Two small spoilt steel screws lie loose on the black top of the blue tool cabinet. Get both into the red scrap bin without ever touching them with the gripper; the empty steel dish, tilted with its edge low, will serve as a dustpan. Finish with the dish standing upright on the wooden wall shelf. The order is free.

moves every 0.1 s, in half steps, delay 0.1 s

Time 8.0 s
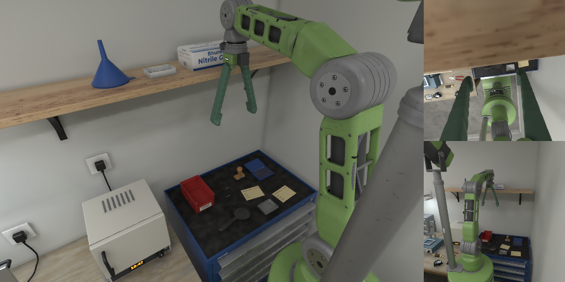C534 R518595432500600500585500553140e564536350

hold
R506512500
R514530499500500500495
R527550497501500501500
R538568497501500501491
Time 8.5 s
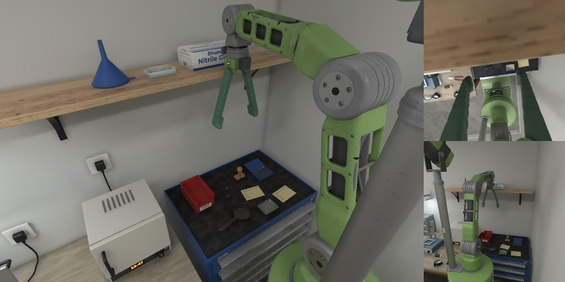C534 R522602431500600500585500553138e566536347

R544580496501500501500
R545588498503500500496
R548592497504500501500
R548592497504500501497
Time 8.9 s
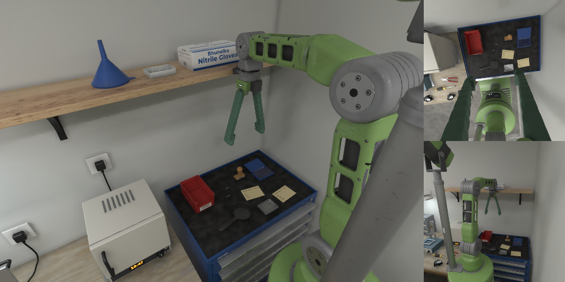C534 R532621431498600502585501553127e571534340

R548590497
R548592497503500500496
R548592497
R549590496503500500496
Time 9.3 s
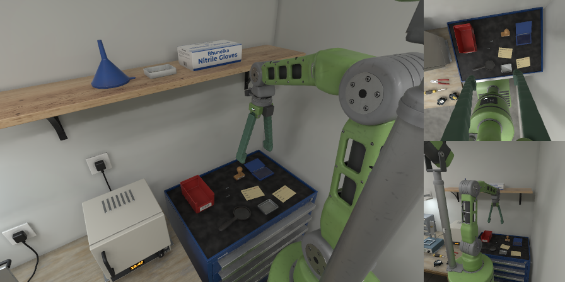C534 R542642430497600503585501553120e572534338

R548590497503500500500
R547592496503502500496
R547592496503502500500
R548592497504500501496
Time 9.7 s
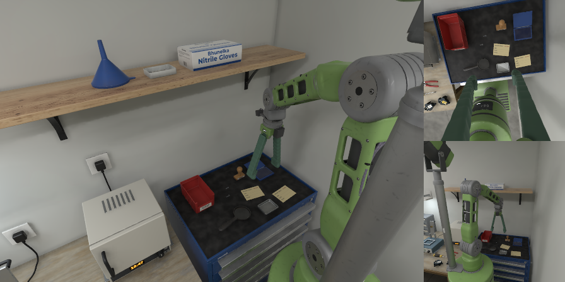C534 R553663429496600504585501552112e573534342

R548592497
R547592496504500498500
R538594499
R530598500503500500500
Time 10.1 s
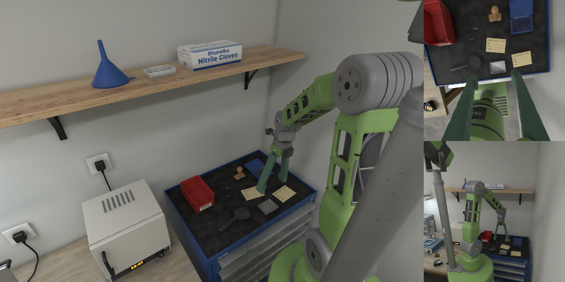C534 R563683429495600506585501553109e573536352

R521598503
R513596504501500499497
R503586506
R499572504
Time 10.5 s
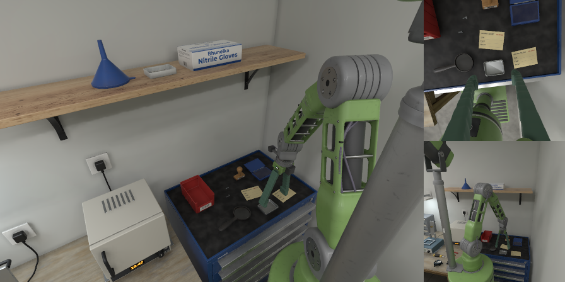C534 R566705430495600506585501553109e573542370

R497554503
R497540503
R499524501
hold
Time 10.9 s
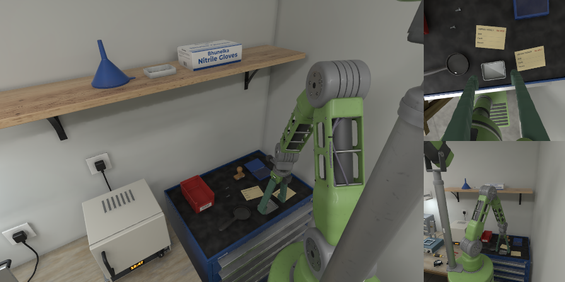C534 R565714430496600507585500553106e572547379

hold
hold
R499502501500500500495
R499516501
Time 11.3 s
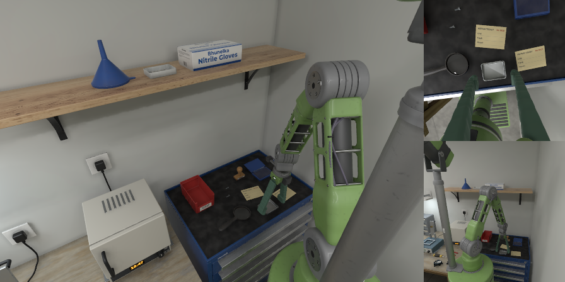C534 R565714430495600507585500553106e572547379

R497530503
R497534503
R497530503
R499516501
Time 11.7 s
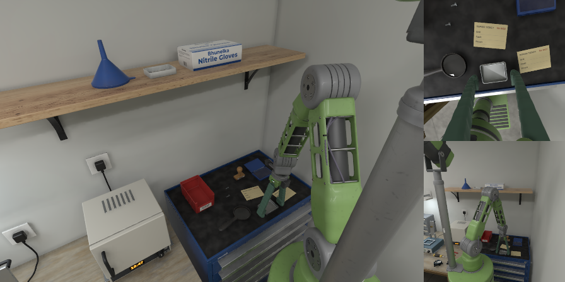C534 R565721431496600507585500553101e571551386

hold
hold
R501500499500500500469
hold
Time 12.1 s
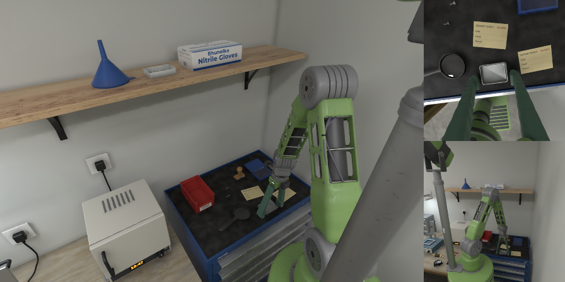C534 R565722431495600507585500553096e571551386

hold
hold
hold
hold
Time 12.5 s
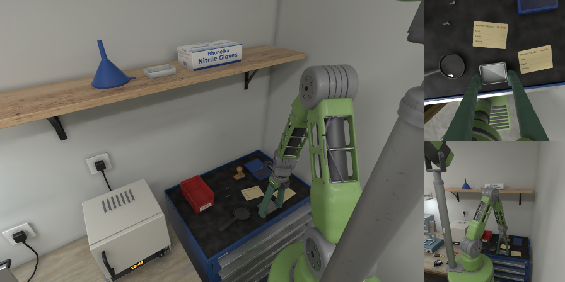C534 R565722431495600507585500553084e571551386

hold
hold
R499498499
R497484500500496494500
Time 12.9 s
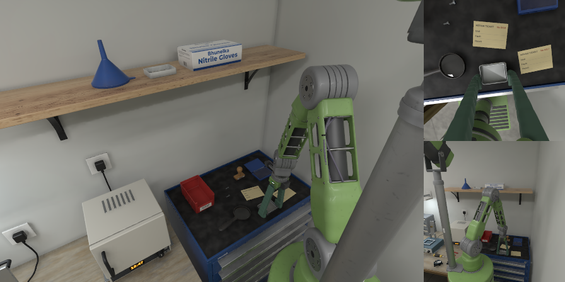C534 R565722431495600507585500553083e571551386

R500470500497492489500
R500468500495486482500
R500474503493484478500
R499480504492482474500
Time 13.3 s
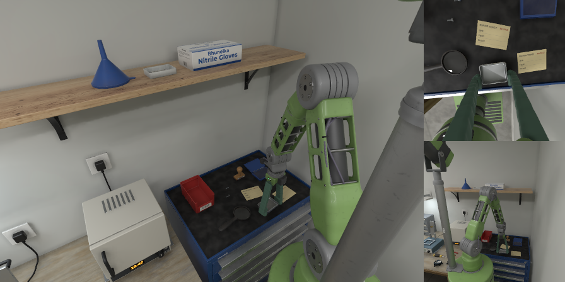C534 R565715431507600504579492561083e566548382

R500484503491480471500
R499484504491478471500
R499484504493478472500
R499486504493480472500
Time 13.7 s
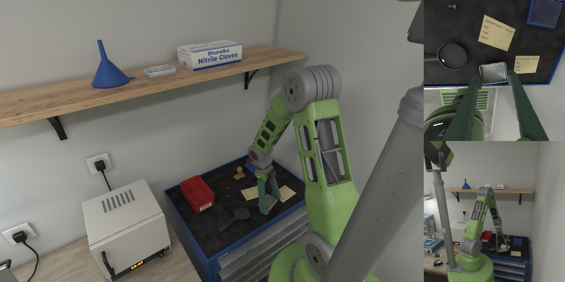C534 R565712432529596500565480573083e557551383

R500486503493480472500
R499484504491480471500
R499484504491480471500
R499488504493480472500
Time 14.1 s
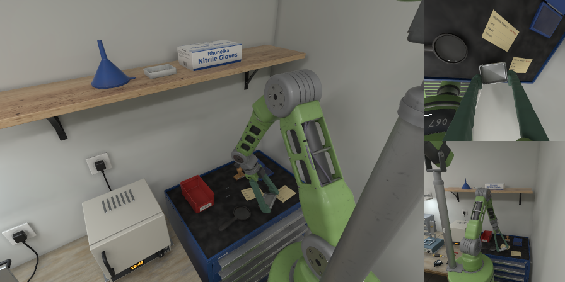C534 R564708433549587500548473584083e547555385

R499492504493480472500
R497496506491478471500
R497498506491478471500
R497500506493480472500
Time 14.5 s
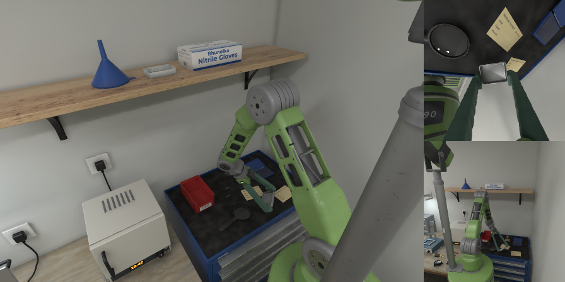C534 R564707434567574505527470592083e536562389

R499498504493480472500
R497498506493480472500
R496498507491480471500
R496498507491478471500
